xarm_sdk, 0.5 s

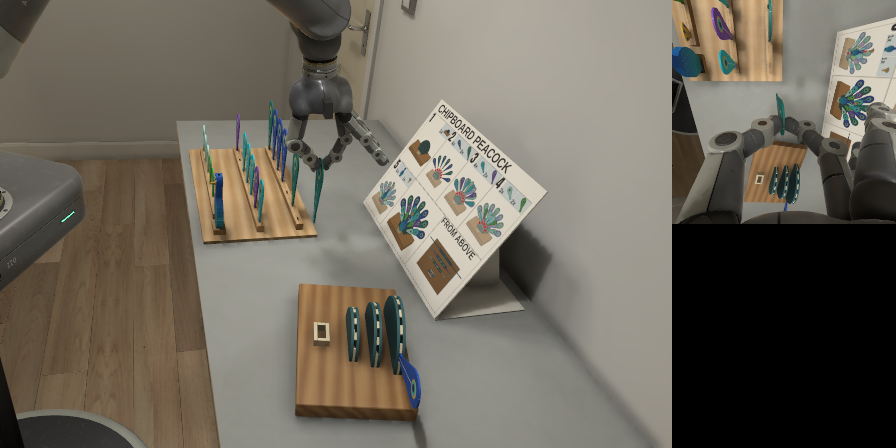R 482 420 208, 8 13 -99, 89 44 13, 0, tips 0 -13 175, 30 112 168, 0 8 178, -30 112 168. Base. Camera 672 -567 694, -12 84 -53, 97 21 11
arm.set_servo_cartesian([482.2, 420.1, 207.6, 172.4, -4.8, 117.0])
arm.set_gripper_position(0)
arm.move_thumb(0.0, -13.1, 175.1)
arm.move_index(30.3, 111.9, 167.6)
arm.move_middle(0.0, 7.9, 177.6)
arm.move_ring(-30.3, 111.9, 167.6)
base.move(0.0, 0.0, 0.0)

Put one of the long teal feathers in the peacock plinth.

arm.set_servo_cartesian([543.2, 312.2, 221.4, 172.0, -15.0, 113.9])
arm.move_thumb(0.0, -4.7, 171.7)
arm.move_index(30.3, 103.6, 172.8)
arm.move_middle(0.0, -5.8, 171.2)
arm.move_ring(-30.3, 103.6, 172.8)
base.move(-0.1, 0.0, 0.0)
